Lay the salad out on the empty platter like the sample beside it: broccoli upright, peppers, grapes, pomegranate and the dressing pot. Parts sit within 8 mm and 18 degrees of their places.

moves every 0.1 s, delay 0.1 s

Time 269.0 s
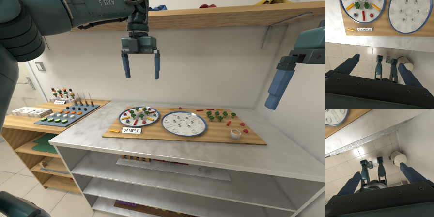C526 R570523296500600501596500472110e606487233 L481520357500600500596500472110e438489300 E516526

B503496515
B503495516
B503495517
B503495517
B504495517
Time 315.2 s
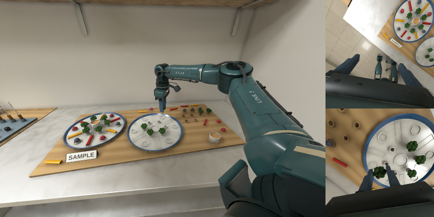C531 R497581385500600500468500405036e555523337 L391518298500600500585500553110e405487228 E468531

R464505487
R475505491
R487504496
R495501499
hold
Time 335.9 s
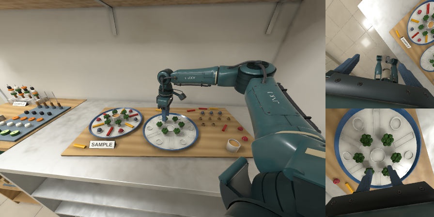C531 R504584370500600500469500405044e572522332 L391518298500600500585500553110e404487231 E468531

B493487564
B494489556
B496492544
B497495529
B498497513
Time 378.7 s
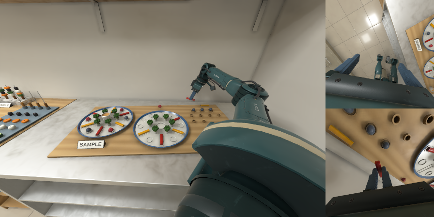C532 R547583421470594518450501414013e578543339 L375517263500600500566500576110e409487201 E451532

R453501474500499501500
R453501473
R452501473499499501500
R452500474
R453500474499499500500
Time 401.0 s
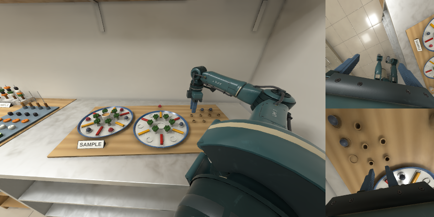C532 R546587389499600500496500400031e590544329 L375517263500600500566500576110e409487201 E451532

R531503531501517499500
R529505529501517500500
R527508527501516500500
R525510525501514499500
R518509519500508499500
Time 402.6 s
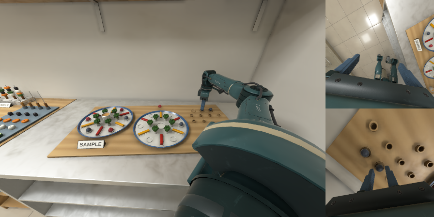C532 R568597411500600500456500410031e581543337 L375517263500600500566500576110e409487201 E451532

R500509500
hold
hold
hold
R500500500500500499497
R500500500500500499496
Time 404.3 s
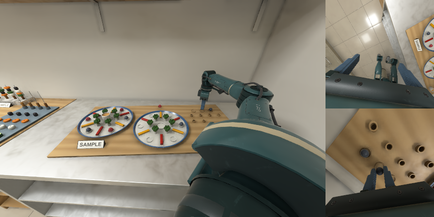C532 R568595411500600500456500410021e581543337 L375517263500600500566500576110e409487201 E451532

R465475493500504500500
R455488491500505500500
R449496490500505500500
R446500489500505500500
R445501488500505500500
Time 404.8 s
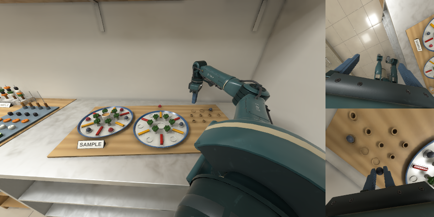C532 R548583407500600501449501414021e578542339 L375517263500600500566500576110e409487201 E451532

R446501488500504501500
R446501489500504501500
R446501489499505500500
R445500489499505500500e472497513 Le500500500
R445500489500505500500
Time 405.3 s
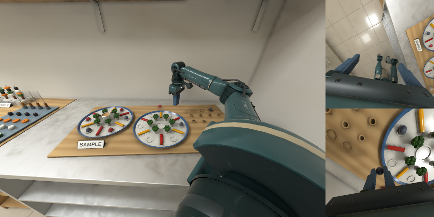C532 R519583400500600500441501419021e567543345 L375517263500600500566500576110e409487201 E451532

R446500489501504501500
R449503489500504501500
R453505490500503500500
R462506492500502500500
R474505495
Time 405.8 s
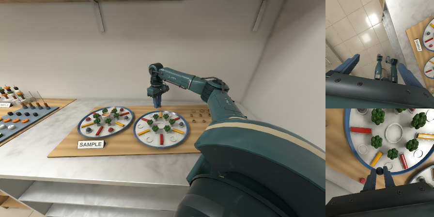C532 R490584394500600500435500424021e549542351 L375517263500600500566500576110e409487201 E451532

R486504497
R495502499
hold
hold
hold
hold
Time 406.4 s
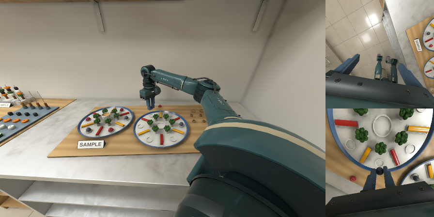C532 R482586392500600500435500424021e544543351 L375517263500600500566500576110e409487201 E451532

R500507500
R501516500
R501523500
R501525500
R500520500
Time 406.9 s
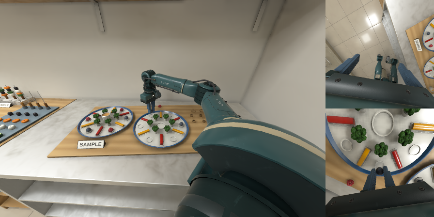C532 R482593393500600500435500424021e545545351 L375517263500600500566500576110e409487201 E451532

R500513500
R500506499
hold
R500500500
hold
R500500500500500500510
hold
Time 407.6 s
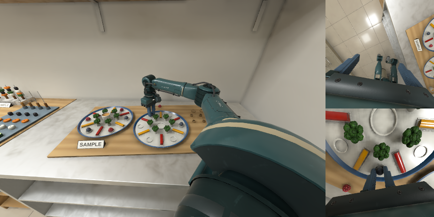C532 R483598392500600500435500424021e545547351 L375517263500600500566500576110e409487201 E451532

hold
hold
R500499500
R500492500
R501483501
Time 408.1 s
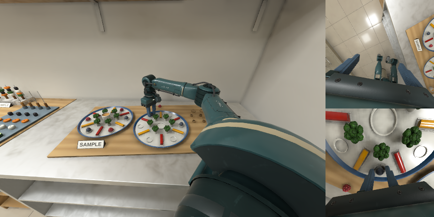C532 R483597392500600500435500424031e545547351 L375517263500600500566500576110e409487201 E451532

R507477502
R516476503
R531483505500499500500
R546491509500497500500
R554497510500496500500
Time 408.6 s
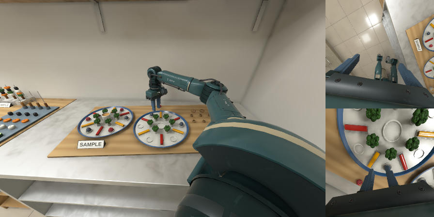C532 R493587394500600501436500424031e551544350 L375517263500600500566500576110e409487201 E451532

R555499510500496500500
R554500510499495500500
R554500510499495500500
R555500510500496499500
R555500510500496499500
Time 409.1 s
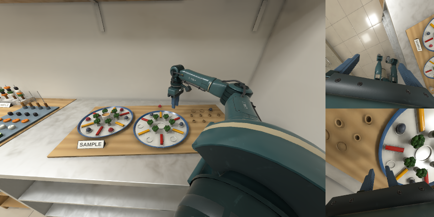C532 R523587400499600500443500418031e569544344 L375517263500600500566500576110e409487201 E451532

R555500510500495500500
R555499510500495500500
R555499510500496500500
R554500510500496500500
R554502511500495499500
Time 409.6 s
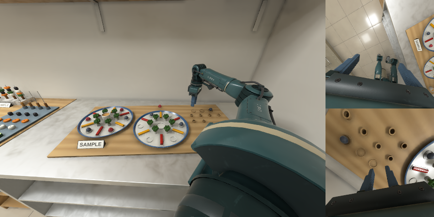C532 R553587406499600500450500414031e580543337 L375517263500600500566500576110e409487201 E451532

R554504510500495499500
R550507509500496500500
R544510508
R531510506501498499500
R518507504
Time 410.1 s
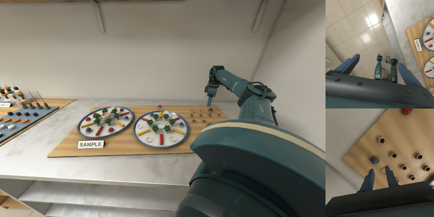C532 R580590411499600500455499411031e582543336 L375517263500600500566500576110e409487201 E451532

R508503502
hold
R500500500
hold
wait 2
R500506500
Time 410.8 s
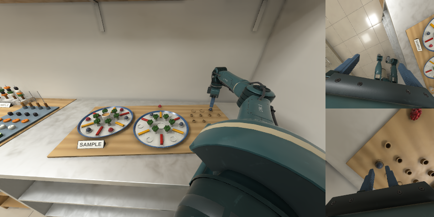C532 R583592411500600500456501410031e581543336 L375517263500600500566500576110e409487201 E451532

R501511500
R501515500
R501517500
R501514500499500500500
R500509500
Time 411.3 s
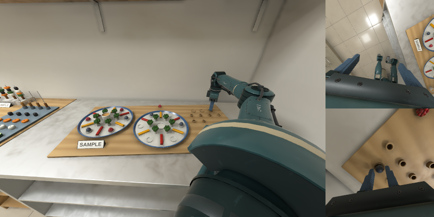C532 R584599411500600500456500410031e582543336 L375517263500600500566500576110e409487201 E451532

hold
hold
hold
R500500500500500500497
R500500500500500500496
hold
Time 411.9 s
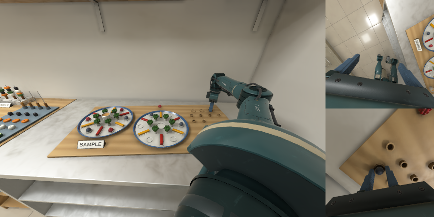C532 R583600411500600500456500410031e581544337 L375517263500600500566500576110e409487201 E451532

R500500500500500500497
hold
R500500500500500500497
hold
hold
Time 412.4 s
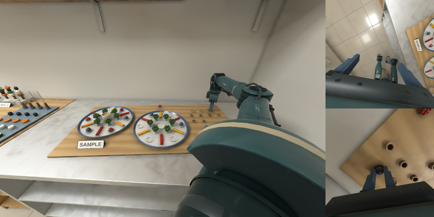C532 R583600411500600500456500410023e581544337 L375517263500600500566500576110e409487201 E451532

R500496500500500500497
R500488500
R497476498500498500500
R492464495500493500500
R484465490500488500500
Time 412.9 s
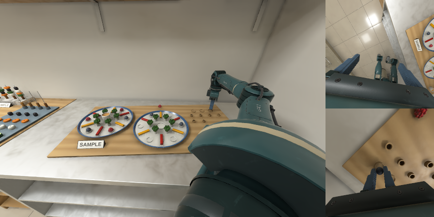C532 R583595411500600500457500410021e582543336 L375517263500600500566500576110e409487201 E451532

R474475483500485501500
R465486477500483501500
R459495472500482500500
R456500469499483500500
R455502468499483501500
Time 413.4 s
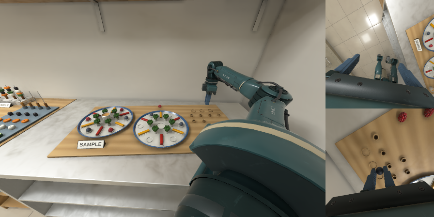C532 R568583401500600501485501401021e589541330 L375517263500600500566500576110e409487201 E451532

R454502469499483501500
R454501469499483501500
R454501469499483501500e499504503
R454501469499483500500
R454500469499483500500
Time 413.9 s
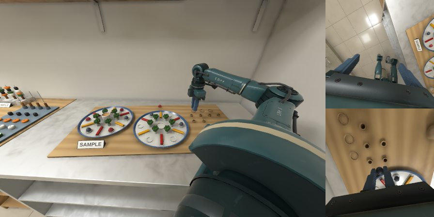C532 R544583384500600501517501401021e591541327 L375517263500600500566500576110e409487201 E451532

R454501469499483501500
R455501469499483501500
R455500469499483501500
R455500469499483500500
R455500469500483500500
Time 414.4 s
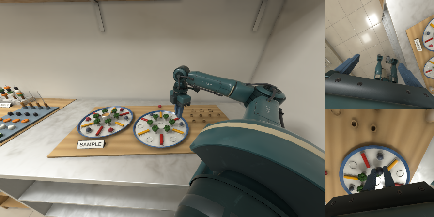C532 R519583367500600500548500412021e585542334 L375517263500600500566500576110e409487201 E451532

R455501470500484501500
R455501470499485501500
R457502471499487500500e465502520
R461504473500490500500e465501517
R469505479500493501500e471500512
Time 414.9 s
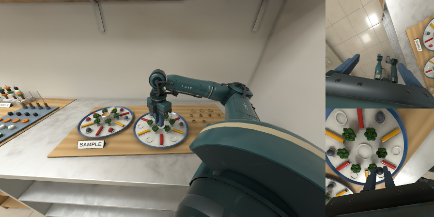C532 R494584350500600500571500430021e567545345 L375517263500600500566500575110e409487200 E451532

R479505486e480501507
R489503492e489503503
R496502497e496503501
Re499501500
hold
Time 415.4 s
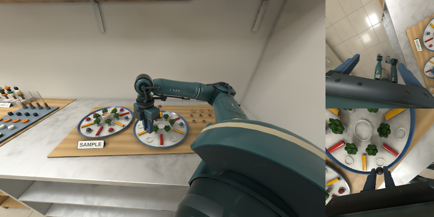C532 R484586343500600500575500434021e558546349 L375517263500600500566500575110e409487201 E451532

hold
hold
R501508500
R501516500
R501523500
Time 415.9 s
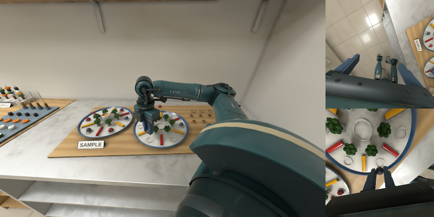C532 R484588343500600500575500434021e558546348 L375518263500600500566500576110e409487200 E451532

R501526500
R501521500
R500513500
R500506500
hold
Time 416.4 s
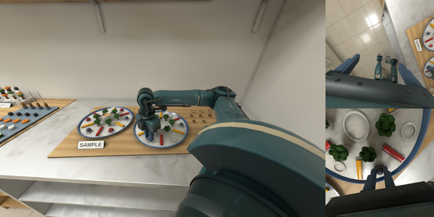C532 R484599343500600500575500434021e559549348 L375518263500600500566500576110e409487200 E451532

hold
R500501500500500500513
hold
hold
hold
R500495500
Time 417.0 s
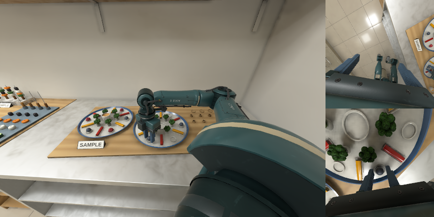C532 R484599343500600500575500434034e559549348 L375518263500600500566500576110e409487200 E451532

R500488500
R500481502
R500475506
R501476517501500499500
R504484532502500498500
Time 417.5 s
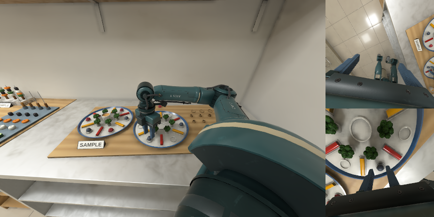C532 R485591344499600500575501434034e559547348 L375518263500600500566500576110e409487200 E451532

R506492544502500497500
R507498551503500497500
R507500552504500497500e495497502
R507501553505500497500e492496503
R507500553505499497500
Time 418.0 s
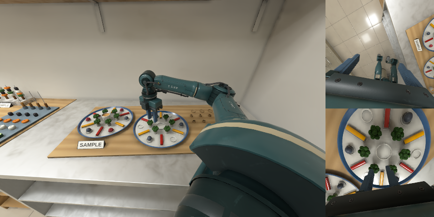C532 R488586367504600504575500434034e557546349 L375518263500600500566500576110e409487200 E451532

R507500553504499496500
R507500553504500496500
R507501553505500497500
R507503552505500497500
R507506552505500496500
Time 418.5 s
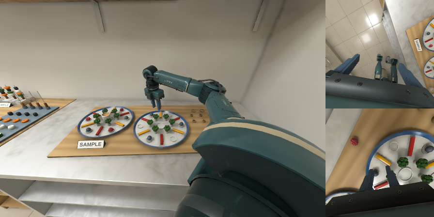C532 R491586396510599511575500434034e548544351 L375517263500600500566500575110e409487201 E451532

R506509550505499497500
R505512545504499498500
R504511534503500498500
R502509523
R501505513
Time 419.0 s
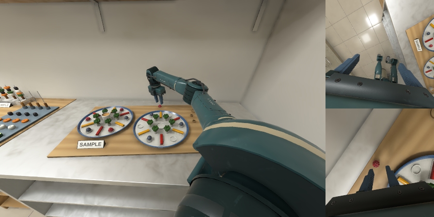C532 R495591420515597516575499434034e532544352 L375517263500600500566500576110e409487201 E451532

R500502505
hold
hold
hold
hold
R500506501
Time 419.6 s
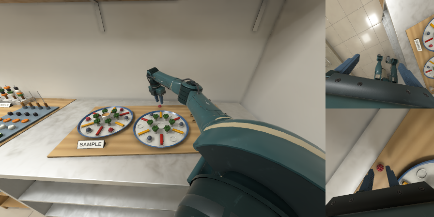C532 R495592424515597518575500434034e528544352 L375517263500600500566500576110e409487201 E451532

R500512501
R499516500
R499517500501500500500
R500514500
R501509500
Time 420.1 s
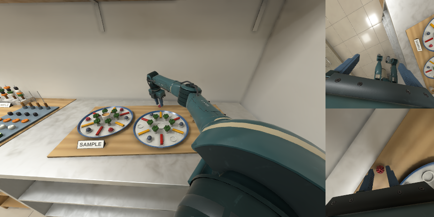C532 R494598424516597518575500434034e528547352 L375517263500600500566500576110e409487201 E451532

R500504500
R500501500
hold
hold
R500500500500500500497
R500500500500500500496
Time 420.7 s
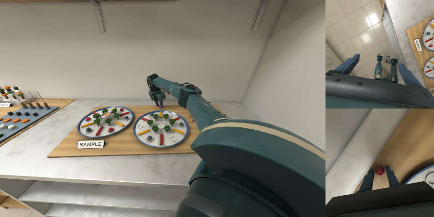C532 R495601424516597518575500434034e528548352 L375517263500600500566500576110e409487201 E451532

hold
R500500500500500500497
hold
R500500500500500500497
hold
hold
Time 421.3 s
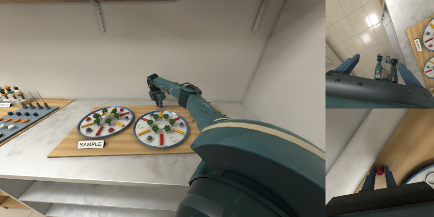C532 R495601424516597518575500434025e528548352 L375517263500600500566500576110e409487201 E451532

R500496500
R500489500500500500497
R501478498500500500508
R503466493
R508464485
R515473475
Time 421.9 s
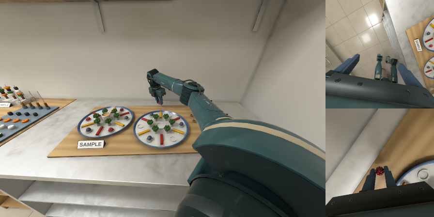C532 R495591422515597519575501434025e531544352 L375517263500600500566500576110e409487201 E451532

R520485465499500500500
R523495458
R523501457
R522504461
R517505469
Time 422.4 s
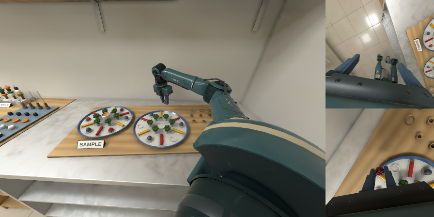C532 R506584404516597519576501435025e556544349 L375517263500600500566500576110e409487201 E451532

R511505479
R506505488
hold
hold
R500500500
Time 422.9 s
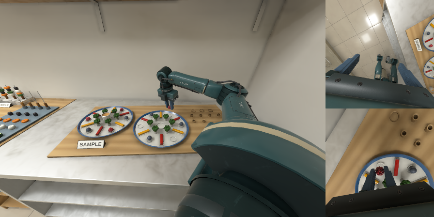C532 R512586394516597518575500434025e566544345 L375517263500600500566500576110e409487201 E451532

hold
hold
R499507499
R498516499
R499523499
R500525499
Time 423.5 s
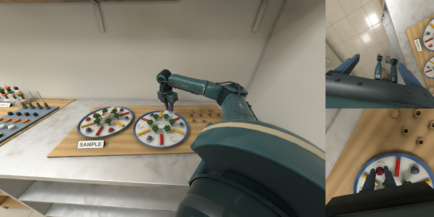C532 R511590394516597518575500434025e566545345 L375517263500600500566500576110e409487201 E451532

R501520500
R500512500
R500506500
hold
hold
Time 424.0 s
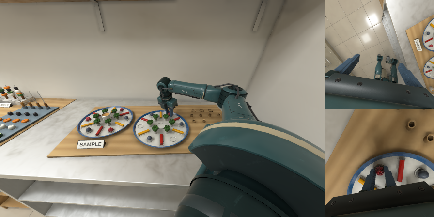C532 R511598394516597518575500434025e567546345 L375517263500600500566500576110e409487201 E451532

R500500500500500500510
hold
hold
hold
R500498500
R500491500
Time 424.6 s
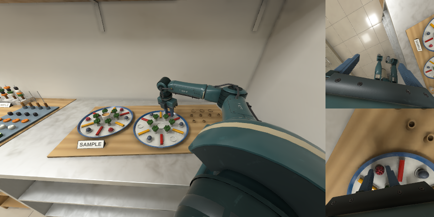C532 R511598393516597518575500434035e567546345 L375517263500600500566500576110e409487201 E451532

R500484500
R504477498
R511474495500502500500
R525480488499507501500
R537489481498512502500
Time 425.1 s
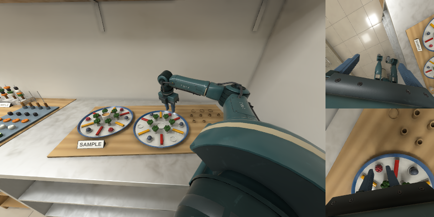C532 R513588392516597518575500434035e569545344 L375517263500600500566500576110e409487201 E451532

R543496478497515503500
R545499477497517503500
R545500477497518503500
R543500477498519503500e533498469
R543500478498519503500e531499467
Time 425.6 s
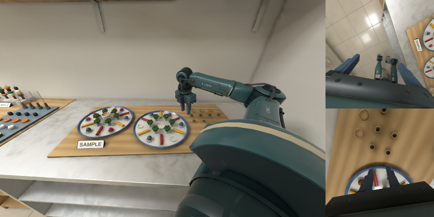C532 R536586381514598509553500415035e588542331 L375517263500600500566500576110e409487201 E451532

R544499478498518504500e529500464
R544499478498518504500e527501462
R544500477498518504500
R543501478499518504500
R543502478499518504500
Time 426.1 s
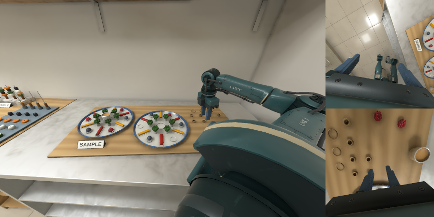C532 R560586369509600502521500402035e603542311 L375517263500600500566500576110e409487201 E451532

R543504479500518504500e515493457
R542507480500518503500
R538511481500515503500
R534513483500512502500
R526511488500507501500
